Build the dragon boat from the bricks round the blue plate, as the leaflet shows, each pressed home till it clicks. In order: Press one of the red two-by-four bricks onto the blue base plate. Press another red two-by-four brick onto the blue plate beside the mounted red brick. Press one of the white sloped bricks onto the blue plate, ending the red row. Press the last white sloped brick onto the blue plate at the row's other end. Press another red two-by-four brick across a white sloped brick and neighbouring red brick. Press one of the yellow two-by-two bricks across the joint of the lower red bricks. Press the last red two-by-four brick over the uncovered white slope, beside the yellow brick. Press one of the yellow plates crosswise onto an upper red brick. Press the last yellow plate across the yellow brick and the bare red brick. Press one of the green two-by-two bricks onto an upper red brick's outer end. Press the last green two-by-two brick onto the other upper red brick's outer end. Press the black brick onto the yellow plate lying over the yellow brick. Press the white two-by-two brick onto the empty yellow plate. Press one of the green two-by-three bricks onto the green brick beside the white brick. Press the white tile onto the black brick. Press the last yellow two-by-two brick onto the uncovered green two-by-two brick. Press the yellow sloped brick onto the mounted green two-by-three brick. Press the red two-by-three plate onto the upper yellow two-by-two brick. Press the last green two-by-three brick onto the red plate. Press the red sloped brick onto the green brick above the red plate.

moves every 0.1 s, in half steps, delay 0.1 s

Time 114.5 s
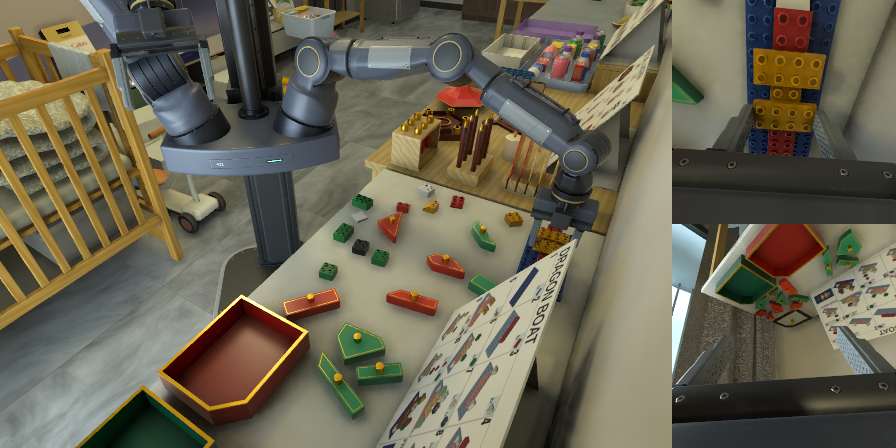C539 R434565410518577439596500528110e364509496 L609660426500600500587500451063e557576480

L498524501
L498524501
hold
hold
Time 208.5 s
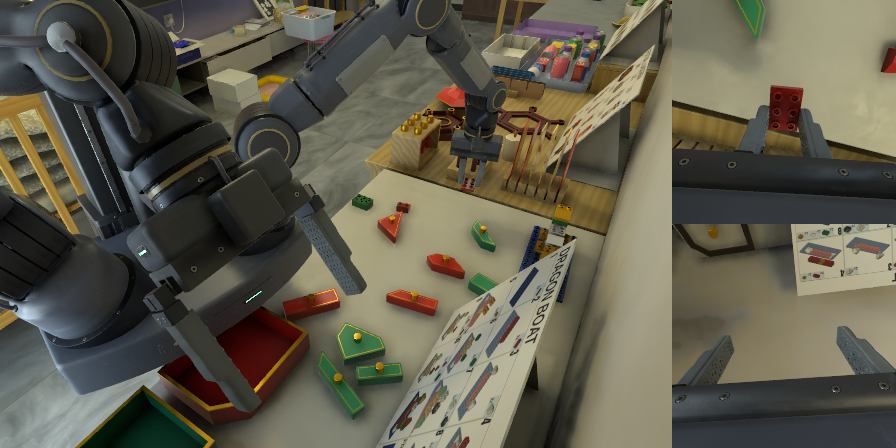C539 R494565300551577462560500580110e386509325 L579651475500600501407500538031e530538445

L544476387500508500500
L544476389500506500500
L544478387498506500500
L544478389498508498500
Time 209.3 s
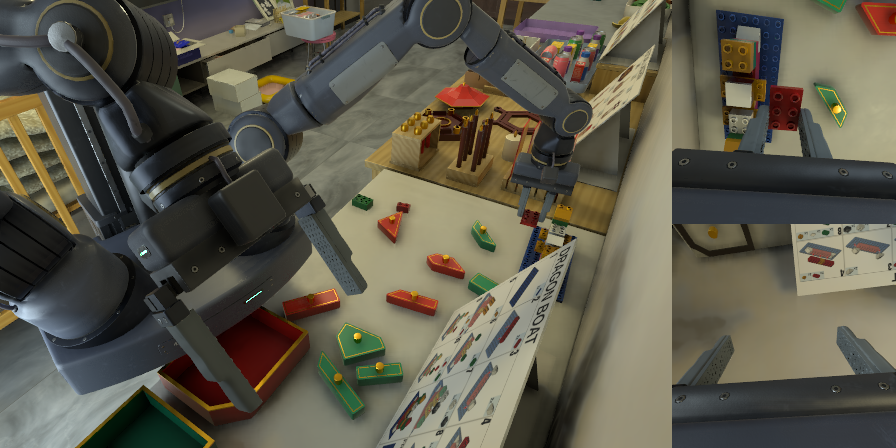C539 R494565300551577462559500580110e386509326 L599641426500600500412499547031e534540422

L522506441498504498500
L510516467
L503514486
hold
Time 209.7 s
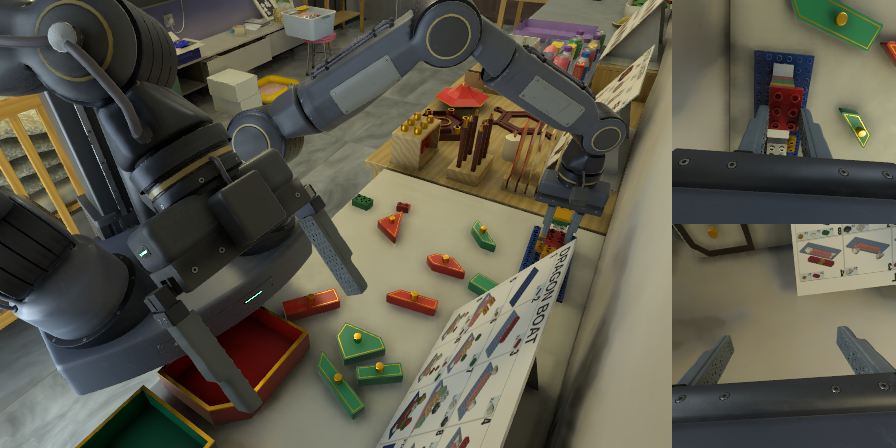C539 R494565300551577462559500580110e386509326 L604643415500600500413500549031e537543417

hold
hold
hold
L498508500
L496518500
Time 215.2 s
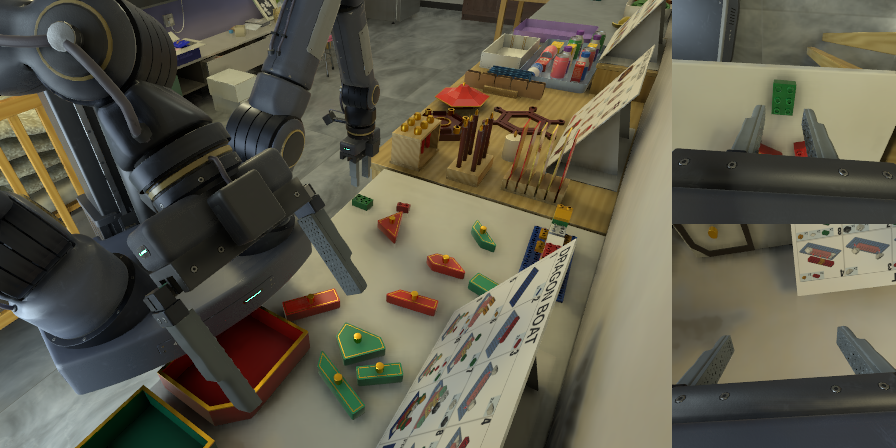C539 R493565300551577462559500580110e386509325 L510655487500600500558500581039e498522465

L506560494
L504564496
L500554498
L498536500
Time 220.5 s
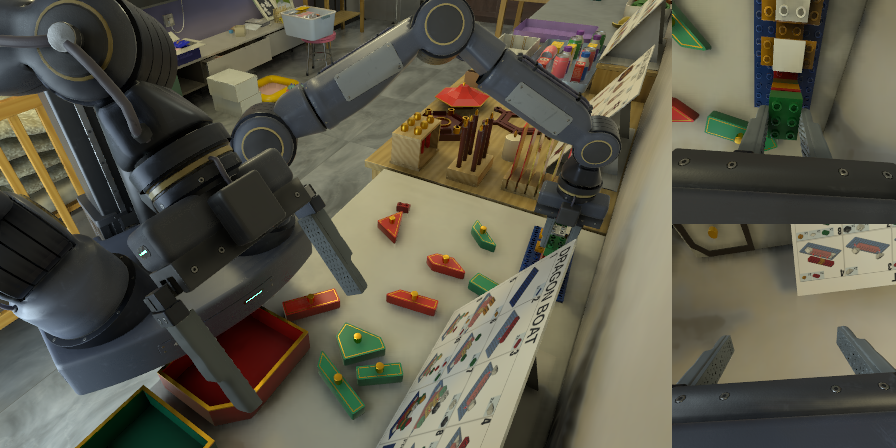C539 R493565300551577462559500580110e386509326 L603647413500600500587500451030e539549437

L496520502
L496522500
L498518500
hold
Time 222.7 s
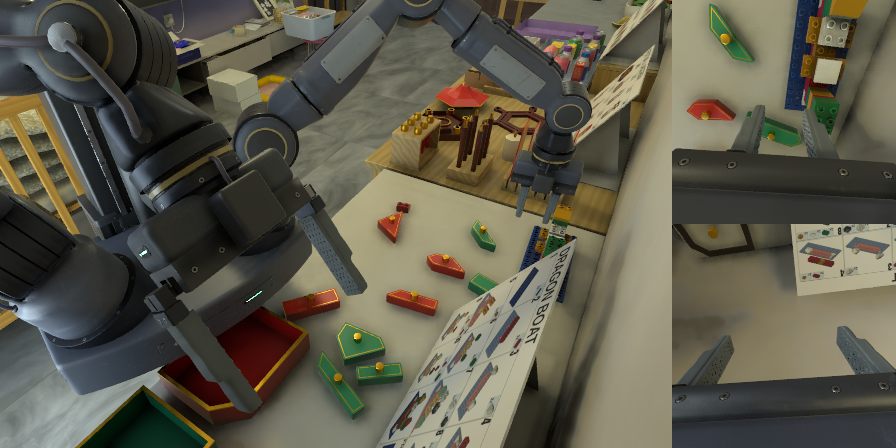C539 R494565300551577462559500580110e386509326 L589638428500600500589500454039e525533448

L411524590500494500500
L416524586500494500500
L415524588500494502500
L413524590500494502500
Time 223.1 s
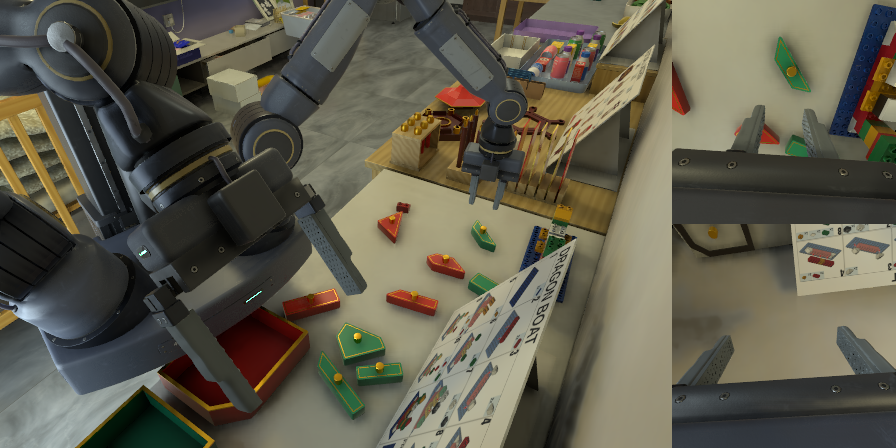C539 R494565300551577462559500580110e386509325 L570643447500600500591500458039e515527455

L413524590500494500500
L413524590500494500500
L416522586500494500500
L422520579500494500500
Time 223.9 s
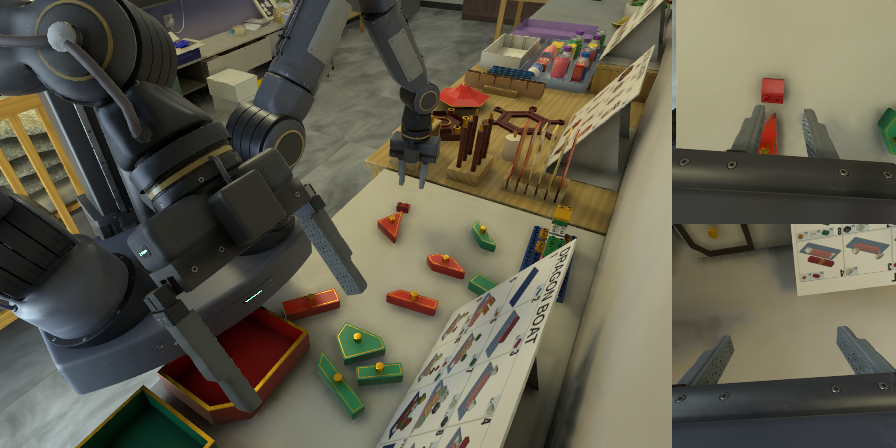C539 R494565300551577462559500580110e386509325 L539653481500600500594500465039e504526466

L494500504
hold
hold
L496520494
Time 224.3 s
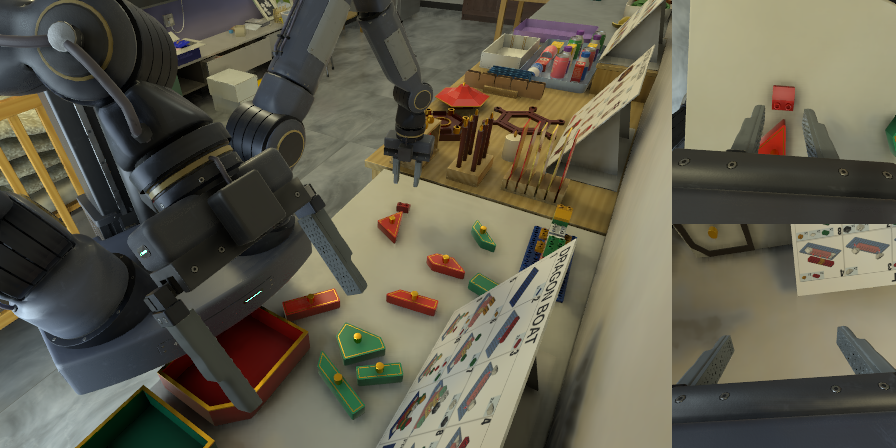C539 R494565300551577462559500580110e386509325 L538653482500600500594500465039e503526466

L495542490
L495558492
L496562494
L496552496
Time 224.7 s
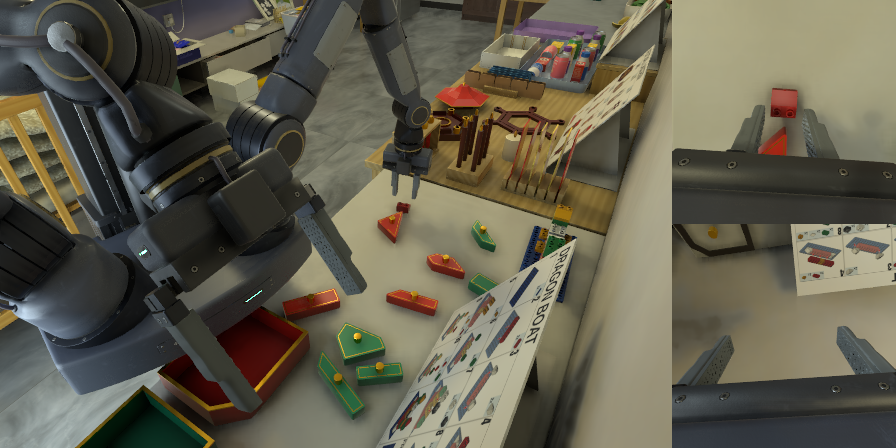C539 R494565300551577462559500580110e386509325 L538665480500600500594500465039e510534470

L498538498
L498518500
hold
L498498500500498500500
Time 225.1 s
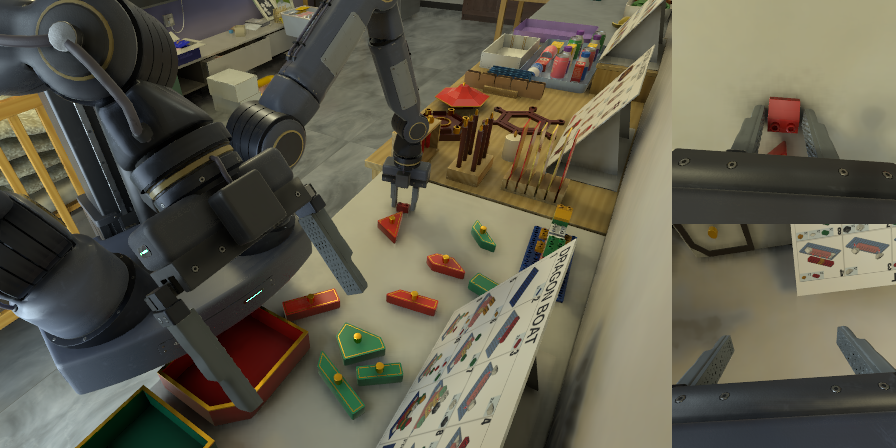C539 R494565300551577462559500580110e386509325 L537670480500600500594500465039e513537472

L498498500500498500461
hold
L498498500
hold
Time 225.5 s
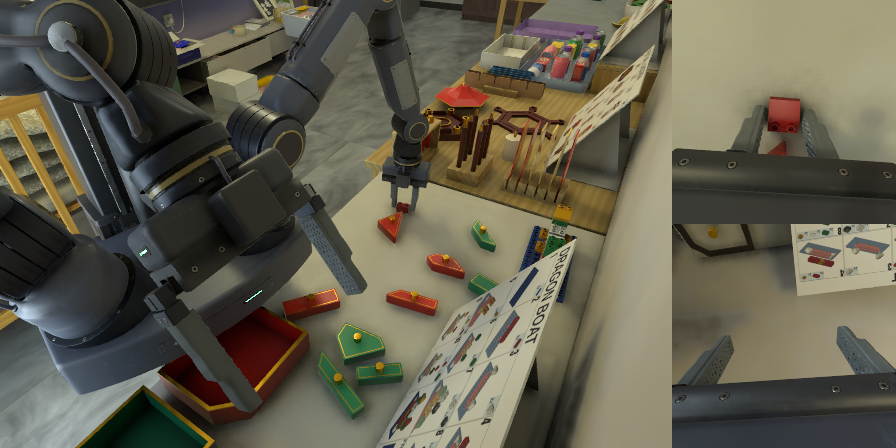C539 R494565300551577462559500580110e386509325 L538670480500600500594500466031e513537472

hold
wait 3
L498476500
L498452500500496500500
L502428496500476500500
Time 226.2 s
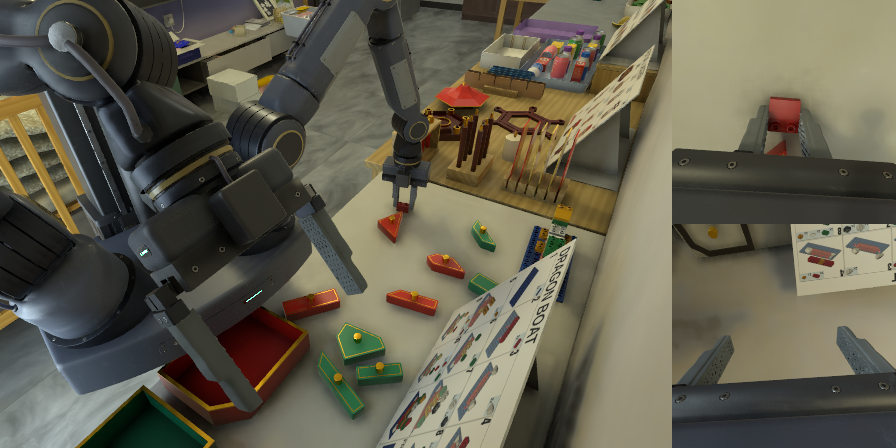C539 R494565300551577462559500580110e386509325 L538667480500600500594500466030e510534470

L509418489500454500500
L526430472500442500500
L543448457500436500500
L552466448500434500500
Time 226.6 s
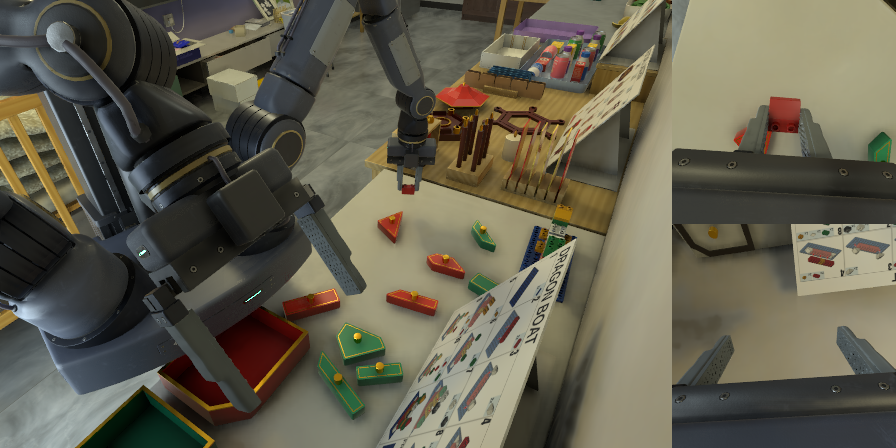C539 R493565300551577462560500580110e386509325 L542652476500600500600500501030e507524460

L552478446500436500500
L552484448500436500500
L550486449498434500500
L550488451498434498500
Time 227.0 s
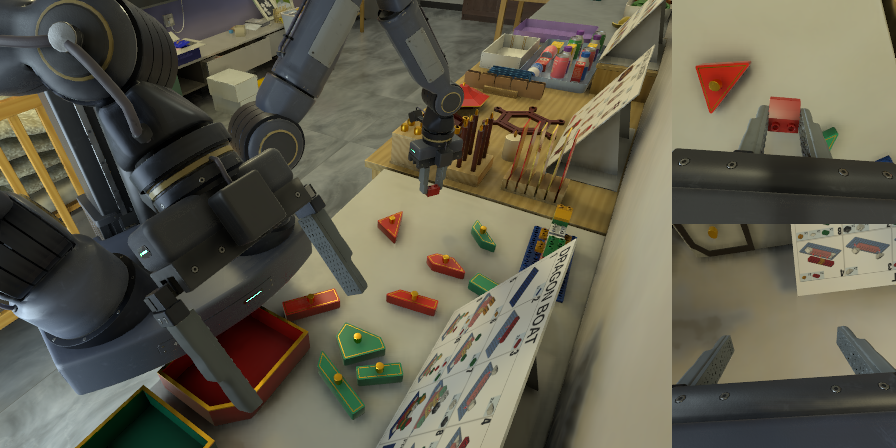C539 R494565300551577462559500580110e386509325 L554647464500600500588500548030e512524452

L548488451500436500500
L548486451500436500500
L548486451500434500500
L546486451500434500500e522508475
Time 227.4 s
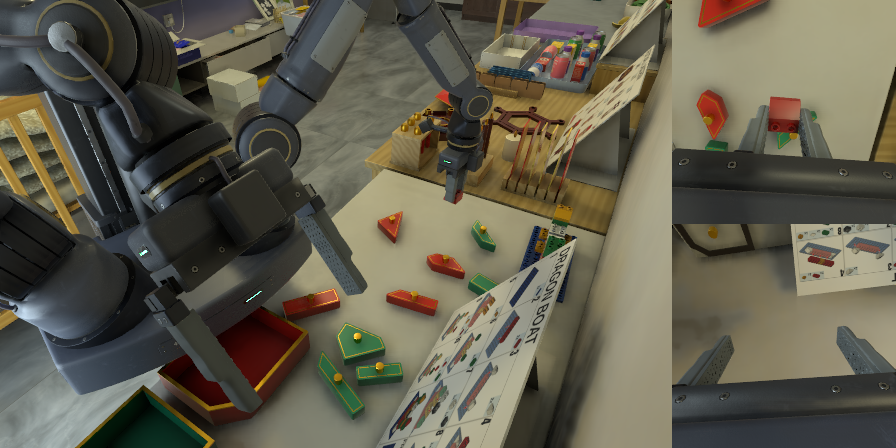C539 R494565300551577462559500580110e386509325 L565645454500600500556500583030e517525446

L548486451500432498500
L548486451500432498500
L548486451500434500500
L548486451500436500500
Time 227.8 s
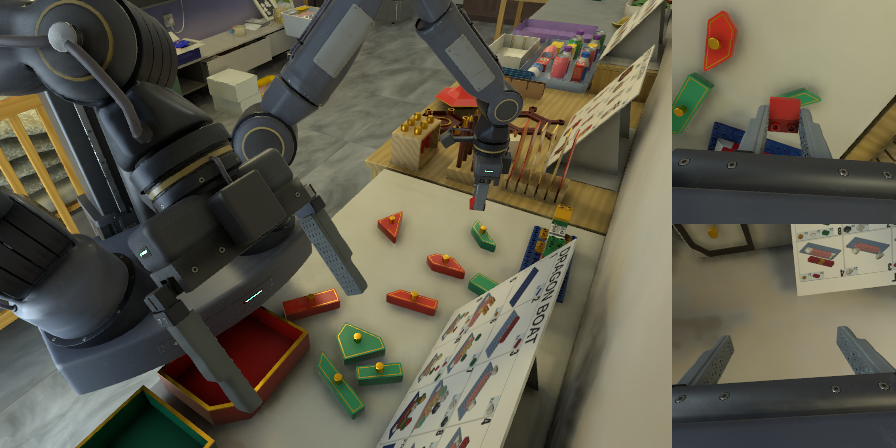C539 R494565300551577462559500580110e386509325 L575642443500600500509500600030e522527439

L550486449498434498500
L550486449500434498500
L552484448500434500500
L554484446500434500500
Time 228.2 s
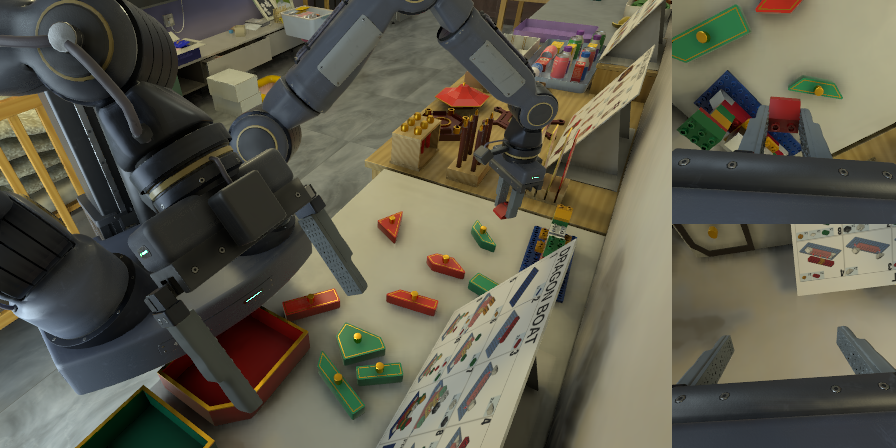C539 R494565300551577462559500580110e386509326 L587640432500600500460500592030e527531430

L554486446498436500500
L556488442498438498500
L554494446500442498500
L541506459500456500500
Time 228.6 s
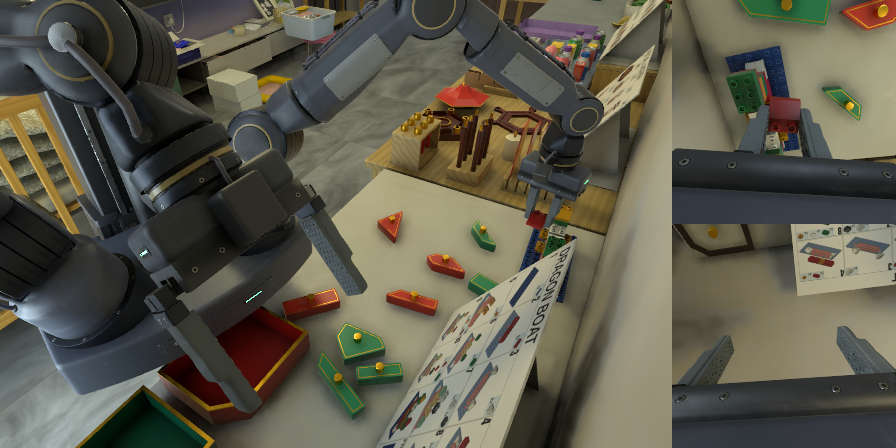C539 R494565300551577462559500580110e386509326 L599637419500600500423500564030e533538420

L524518476500474500500
L507512490500490498500
L498502498
hold
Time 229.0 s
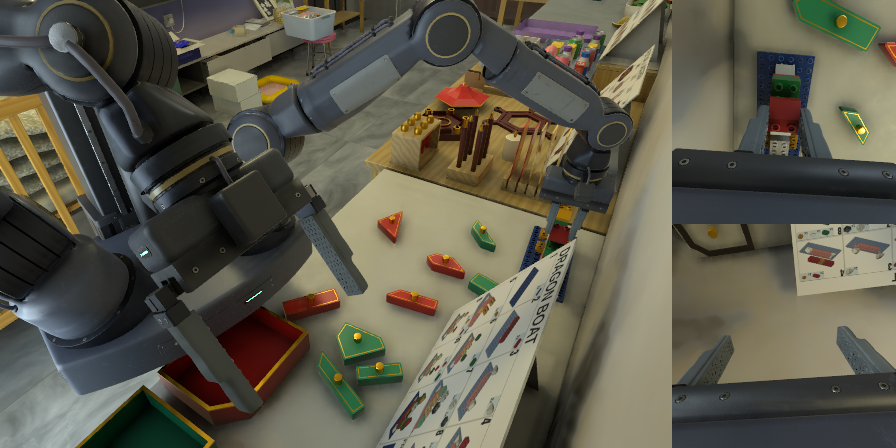C539 R494565300551577462559500580110e386509326 L604640414500600500413500549030e536542417

L498498502500500500500
hold
hold
hold
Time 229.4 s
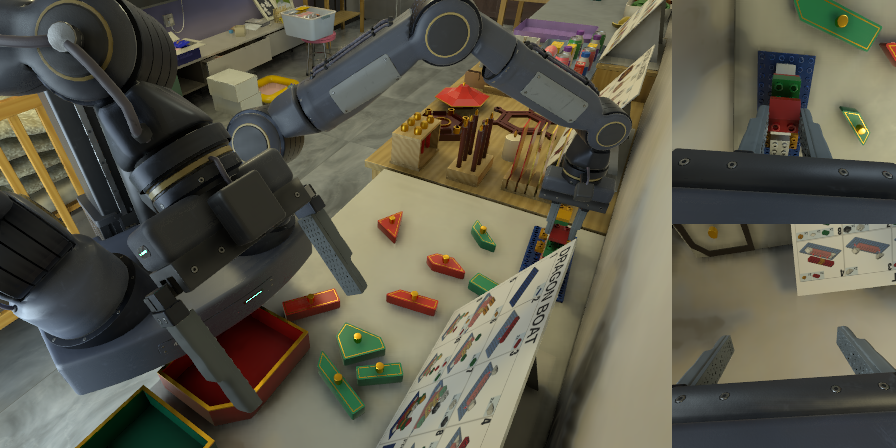C539 R494565300551577462559500580110e386509326 L604640415500600500413500549030e536542417

L498498502
L498502502
L498504500
L498504500
L498504500
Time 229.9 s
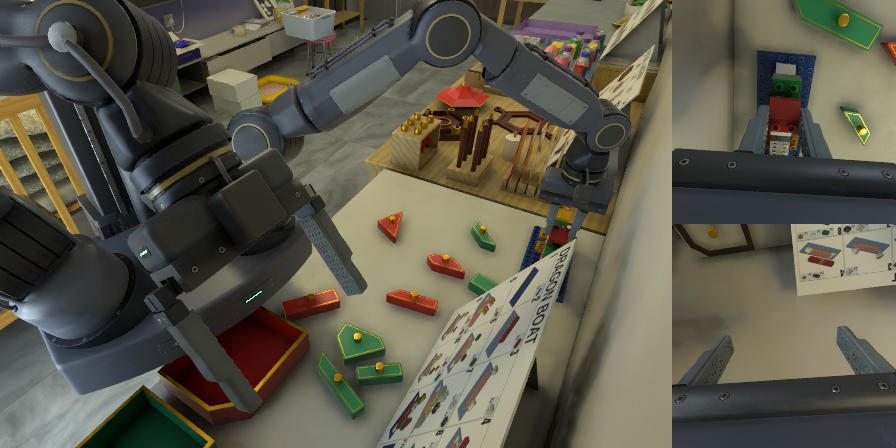C539 R494565300551577462559500580110e386509326 L604641415500600500413500549030e536542417

L498504500
L498504500
hold
L496504502
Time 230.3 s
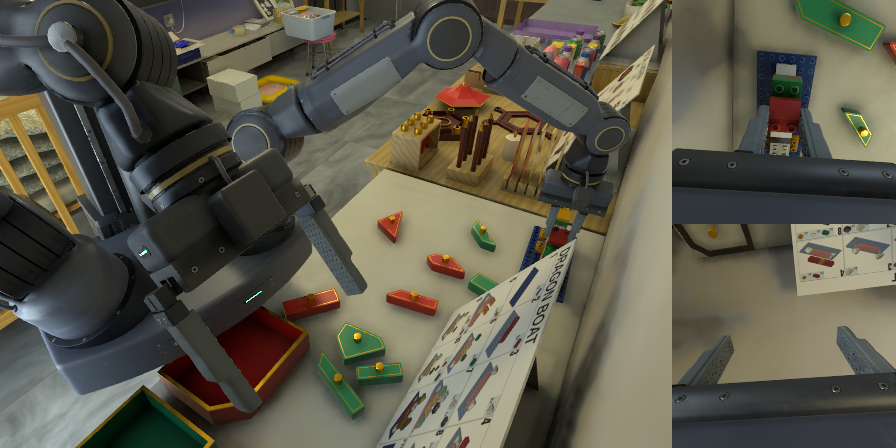C539 R494565300551577462559500580110e386509326 L604642415500600500413500549030e537543417

L498510502
L498514502
L498516500
L498516500
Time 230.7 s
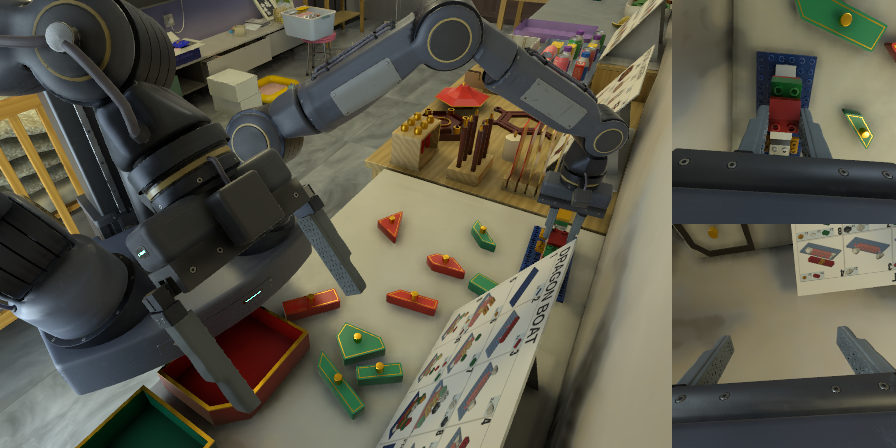C539 R493565300551577462559500580110e386509326 L604643415500600500413500549030e537544417

hold
hold
hold
L498506502
L498500502500500500514
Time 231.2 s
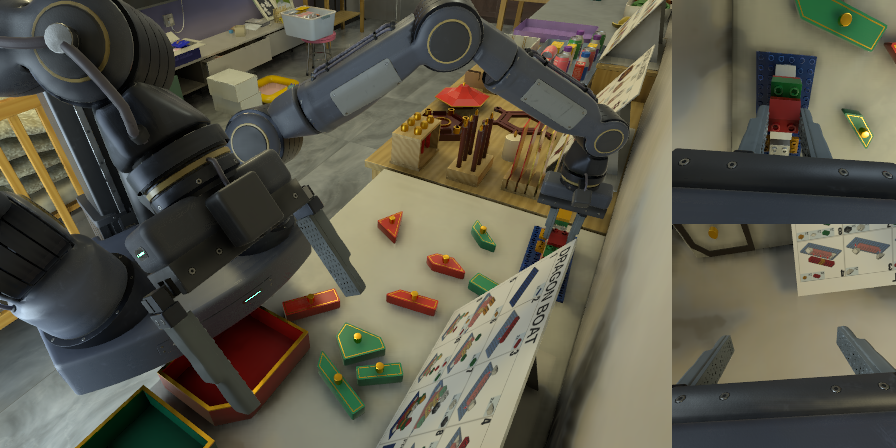C539 R493565299551577462559500580110e386509325 L604643415500600500413500549030e537544417

L498498502
hold
hold
L496496500
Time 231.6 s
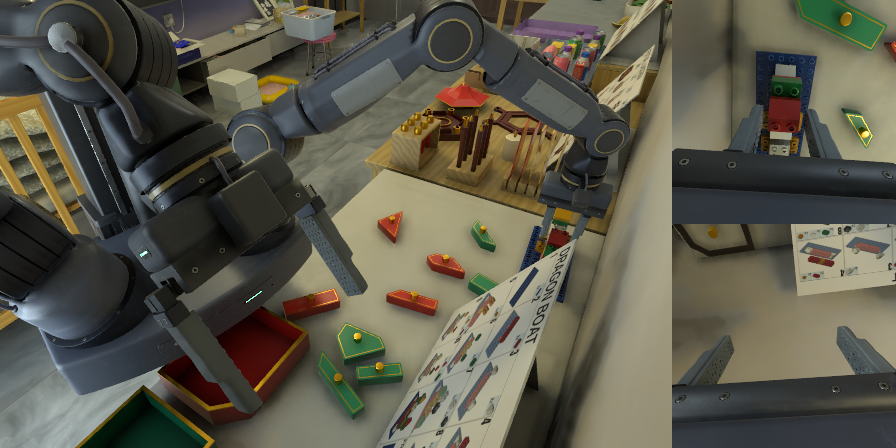C539 R494565300551577462559500580110e386509326 L604643415500600500413500549044e537544417

hold
hold
hold
L498476500
L496452500
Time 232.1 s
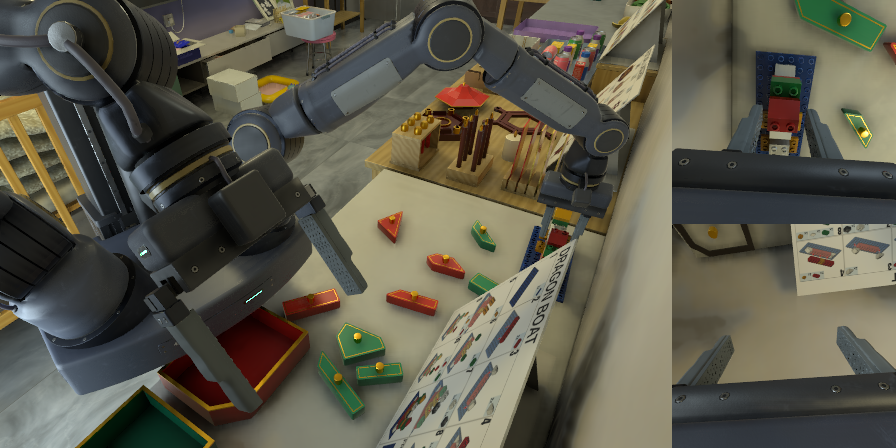C539 R494565300551577462559500580110e386509326 L604643415500600500413500549044e536543417

L490426499
L480416501500500500540
L468412502500500500540
L458422503500500500540
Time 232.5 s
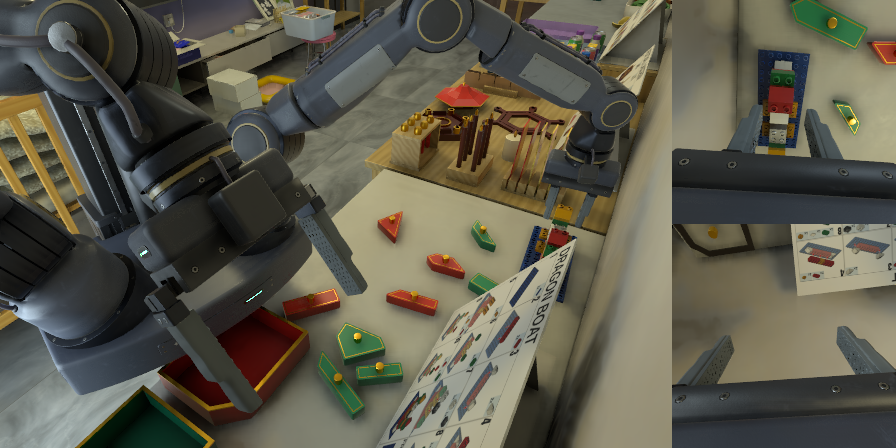C539 R494565300551577462559500580110e386509326 L601627415500600500413500549044e529533419

L460440503500500500540
L468460502500500500540
L482482501500500502534
hold
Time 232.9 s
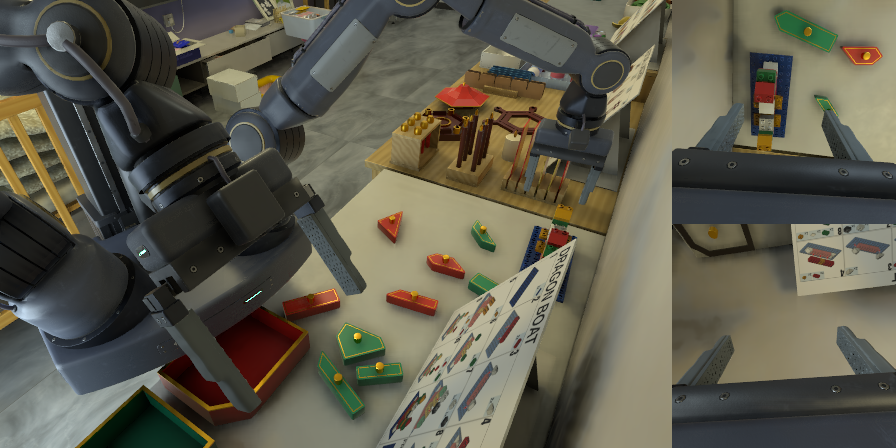C539 R493565300551577462559500580110e386509326 L594616415501600500413500549090e522525421

L498498500
hold
hold
hold
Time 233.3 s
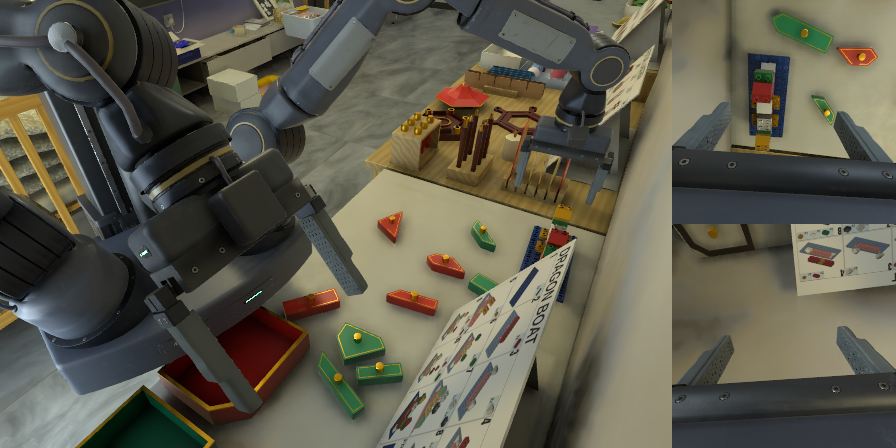C539 R494565300551577462559500580110e386509326 L594615415500600500413500549109e522526421

hold
hold
hold
hold
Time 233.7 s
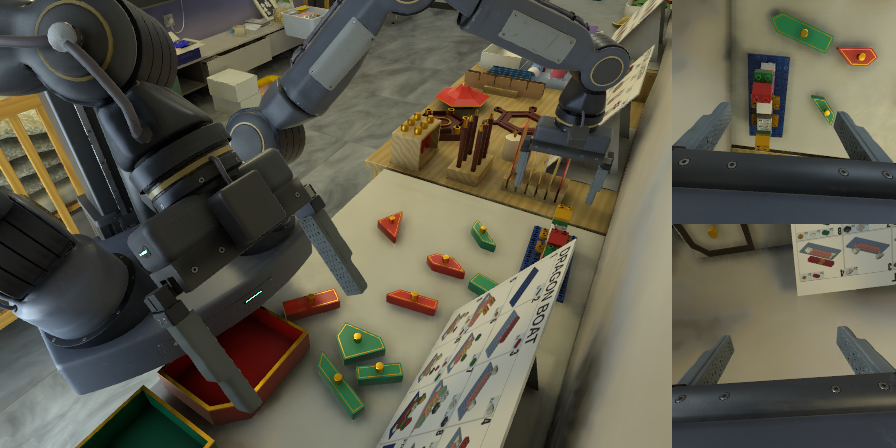C539 R494565300551577462559500580110e386509326 L594615415500600500413500549109e522526421

hold
hold
hold
hold
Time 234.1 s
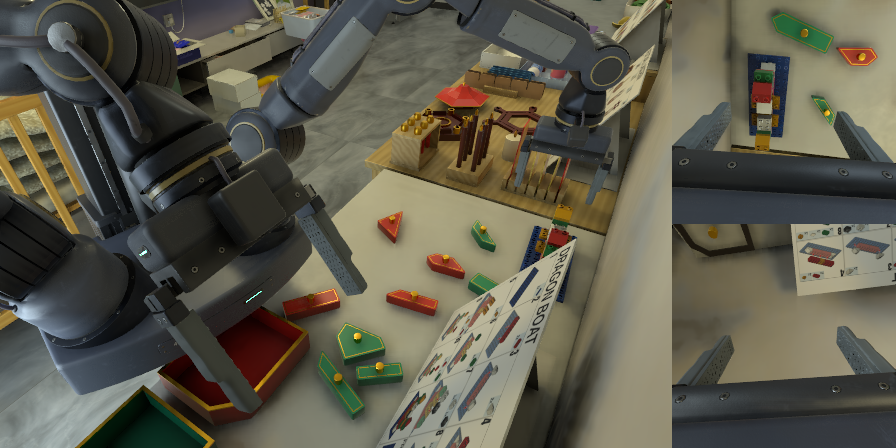C539 R494565300551577462559500580110e386509326 L594615415500600500413500549109e522526421

done
